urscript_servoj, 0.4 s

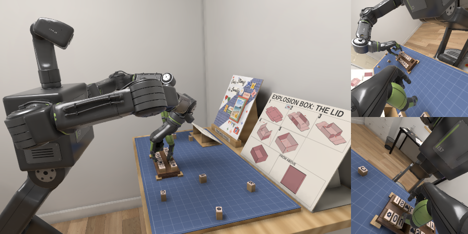R joints 101 5 -111 77 -42 95 54, 377 -6 75, -3 1 -100, -99 -17 2, 20, tips 15 22 124, 15 71 126, 7 43 68, -10 42 59, -22 40 54. L joints 108 70 -108 95 133 -80 -79, 408 308 126, 0 0 -100, 18 98 0, 22, tips 15 -21 124, 15 -73 126, 7 -44 74, -10 -41 66, -21 -39 59. Torso joints 373. Base. Camera 386 -859 456, 6 96 -26, 99 -8 -7
servoj([1.7703, 0.0958, -1.9416, 1.3441, -0.7285, 1.6552, 0.9346]) # right
rq_move(201) # right
set_thumb([0.015, 0.022, 0.124]) # right
set_index([0.015, 0.071, 0.126]) # right
set_middle([0.007, 0.043, 0.068]) # right
set_ring([-0.010, 0.042, 0.059]) # right
set_little([-0.022, 0.040, 0.054]) # right
servoj([1.8904, 1.2136, -1.8826, 1.6579, 2.3149, -1.4045, -1.3847]) # left
rq_move(197) # left
set_thumb([0.015, -0.021, 0.124]) # left
set_index([0.015, -0.073, 0.126]) # left
set_middle([0.007, -0.044, 0.074]) # left
set_ring([-0.010, -0.041, 0.066]) # left
set_little([-0.021, -0.039, 0.059]) # left
set_torso([0.373])
set_base([0.000, 0.000, 0.0000])

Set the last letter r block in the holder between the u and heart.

servoj([1.7565, 0.0198, -1.9784, 1.0699, -1.0160, 1.9478, 0.2806]) # right
rq_move(197) # right
set_index([0.015, 0.073, 0.126]) # right
set_middle([0.006, 0.043, 0.074]) # right
set_ring([-0.010, 0.040, 0.065]) # right
set_little([-0.021, 0.039, 0.058]) # right
rq_move(196) # left
set_thumb([0.015, -0.021, 0.125]) # left
set_index([0.015, -0.073, 0.125]) # left
set_ring([-0.010, -0.041, 0.065]) # left
set_little([-0.021, -0.040, 0.059]) # left
